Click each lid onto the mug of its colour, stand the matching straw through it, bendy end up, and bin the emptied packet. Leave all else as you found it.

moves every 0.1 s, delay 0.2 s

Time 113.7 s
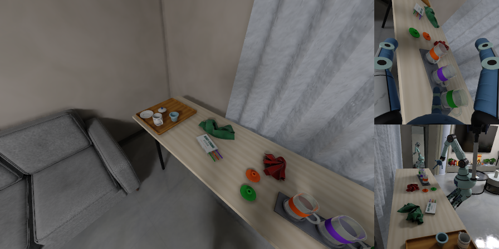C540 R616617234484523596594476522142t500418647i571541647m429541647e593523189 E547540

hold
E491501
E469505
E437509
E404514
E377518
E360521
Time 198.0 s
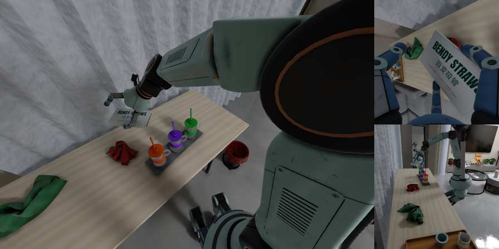C550 R440585337429571504570571496105t500433647i551529647m451527647e537507273 E482550

B525459457
B525459457
B525460458
B524462460
B523463461
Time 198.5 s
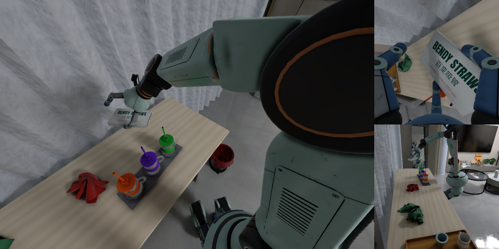C550 R439585337429571504570571496105t500433647i551529647m451527647e536507273 E482550

B522464462
B522465463
B521466465
B519469467
B518471469
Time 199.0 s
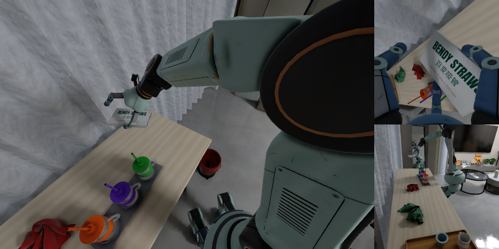C550 R439585337429571504570571496105t500433647i551529647m451527647e536507273 E482550

B517472471
R500500500 B516475474
B515477476
B513480478
B512482481
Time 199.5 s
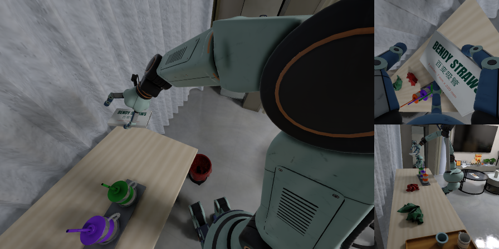C550 R439585337429571504570571496105t500433647i551529647m451527647e536507273 E482550

B510484484
B508487486
B506490489
B505493493
B503496496
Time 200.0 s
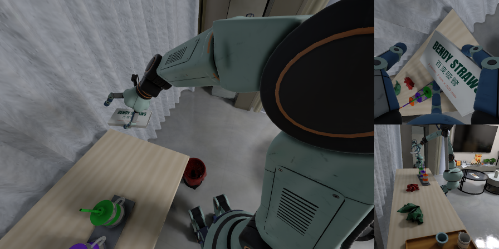C550 R439585337429571504570571496105t500433647i551529647m451527647e536507273 E482550

hold
hold
R501502500
R508515505499501499500
R515530511498501497500
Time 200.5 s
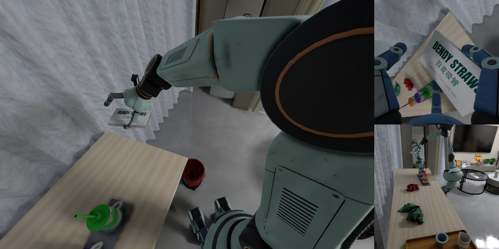C550 R440585338429571504570571496105t500433647i551529647m451527647e536507274 E482550

R521541515498501496500
R525548517497502496500
R526551518497502496500
R526551518498502496500
R527552517498502496500
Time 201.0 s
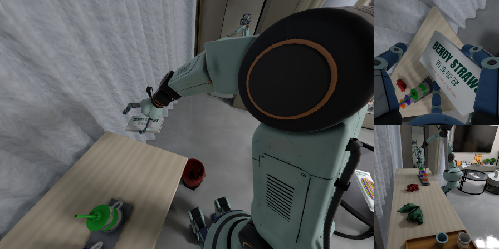C550 R451607345434575503575566490105t500433647i551529647m451527647e533512283 E482550

R527552516498502496500
R527552515498502496500
R527553514498503496500
R527552513498503496500
R528553513498503496500
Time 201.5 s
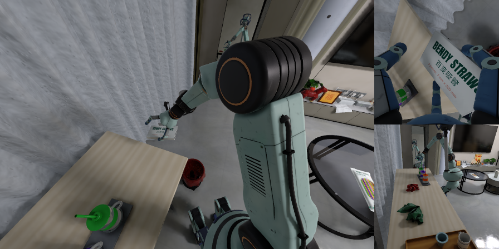C550 R466636354439579502578560485105t500433647i551529647m451527647e530523299 E482550

R528552512499503496500
R527552510499502497500
R528553508499502497500
R528554507499503496500
R528553507500503496500
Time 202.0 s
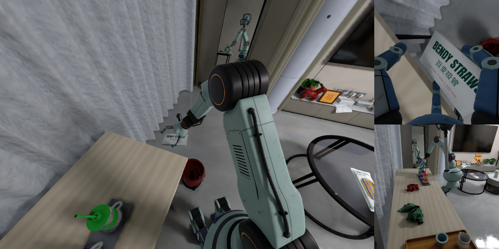C550 R481665359444583501581555479105t500433647i551529647m451527647e531539315 E482550

R528553506500503497500
R528553504500503497500
R529554504500503496500
R529553503501503496500
R528552502501503496500
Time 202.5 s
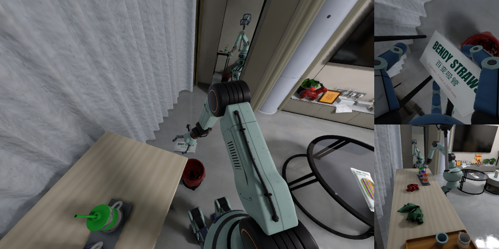C550 R497694362450586503583549475105t500433647i551529647m451527647e535560328 E482550

R530554502501503496500
R529553502502503496500
R529552502502503497500
R529554501502504497500
R529552501503504496500
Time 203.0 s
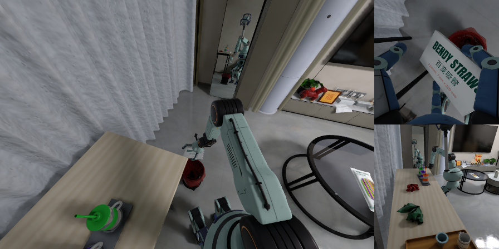C550 R513724363455589507585545471105t500433647i551529647m451527647e542584335 E482550

R529551500503504496500
R526546500503503497500
R521537500503503497500
R512521500
R504507500
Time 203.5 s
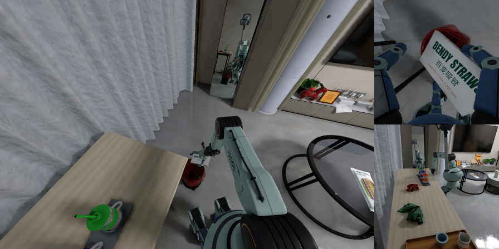C550 R527749363461591513585541468105t500433647i551529647m451527647e549607336 E482550

hold
hold
R484506494
R469514486
R462521482501500499500
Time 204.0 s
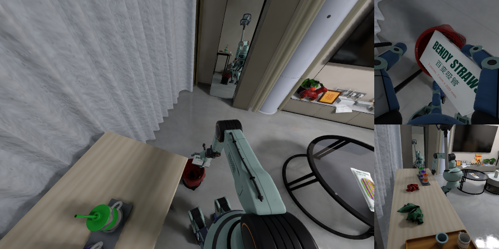C550 R526752363462591514585541468105t500433647i551529647m451527647e548610335 E482550

R464526484
R474532488
R486535494
R495536498
R499537500
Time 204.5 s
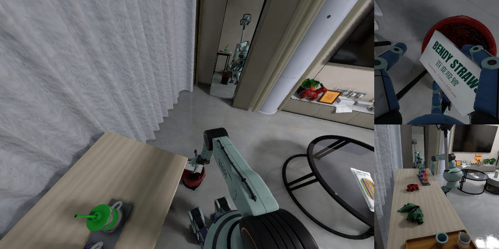C550 R511767355463592515586540468105t500433647i551529647m451527647e536624330 E482550

R501534500
R501530500
R501518501
R500506501
hold
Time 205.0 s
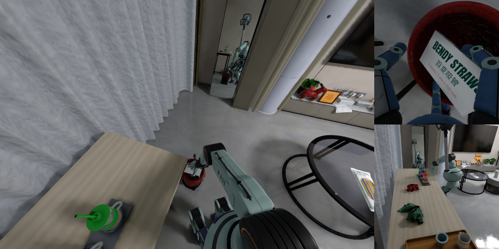C550 R511784355463592515586540468105t500433647i551529647m451527647e538642322 E482550

hold
R500499500i496500500m504499500
Ri499500500m501500500
R500499500t500499500i501501500m499501500
R500498500t500496500i503502500m497502500
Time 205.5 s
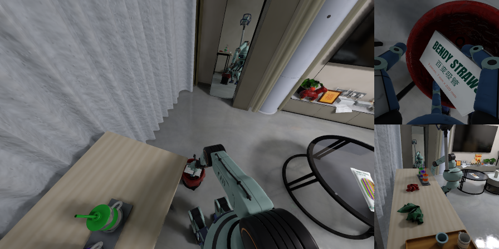C550 R511784355463592515586540468106t500433647i551529647m451527647e538643322 E482550

Rt500494500i504503500m496503500
R500498500t500487500i515509500m483510500
Rt500488500i517510500m481512500
R500496501t500492500i514508499
R500484500m493504499
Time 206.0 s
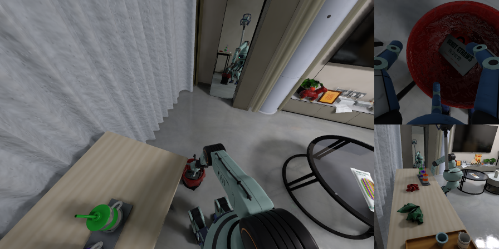C550 R511783355463592515586540468136t500420647i565537648m436536648e538642322 E482550

R500470500m498501499
R500460500
R500456499
R500453499
R500452500
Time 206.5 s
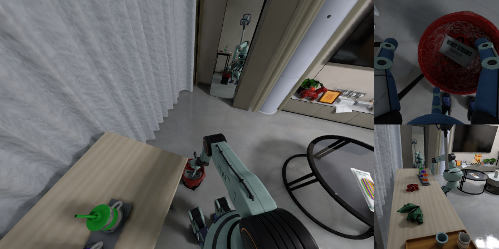C550 R511767355463591515586540468142t500418647i571541647m429541647e536623330 E482550

R499452500
R499455499
R500459499
R500465499
R500481500
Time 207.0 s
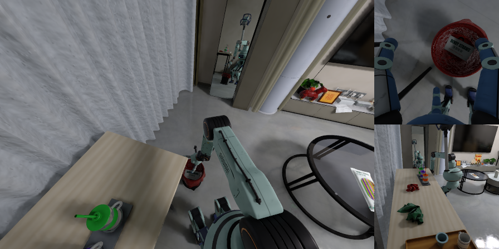C550 R511741355463592516586540468142t500418647i571541647m429541646e535597335 E482550

R499494500
hold
hold
hold
hold
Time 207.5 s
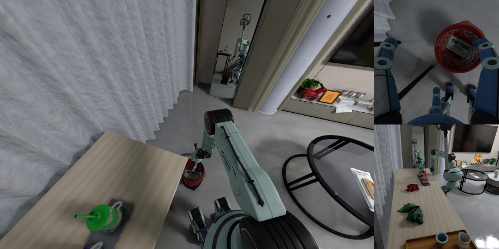C550 R510736355463592515586540468142t500418647i571541647m429541646e535592335 E482550

hold
hold
hold
hold
hold
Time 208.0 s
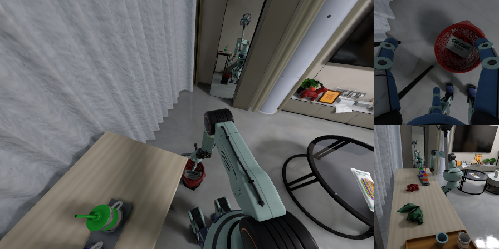C550 R510736355463592515586540468142t500418647i571541647m429541646e535592335 E482550

hold
hold
hold
hold
hold
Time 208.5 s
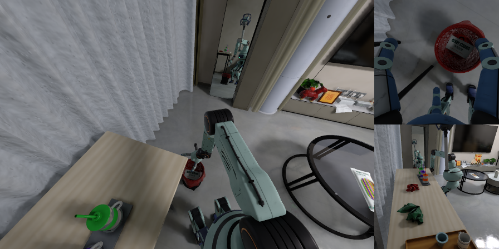C550 R510736355463592515586540468142t500418647i571541647m429541646e535592335 E482550

done
